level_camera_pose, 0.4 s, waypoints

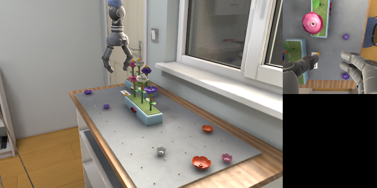R -120 269 1110, -2 100 0, -90 -2 -44, 56, tips 0 -40 177, 15 38 178, -15 38 178. Base. Camera 469, 0 35 94, 100 0 0
R470567527498600500410498456056t500500500i500500500m500500500 B500500500

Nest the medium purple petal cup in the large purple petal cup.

R440580547499600500406499466056
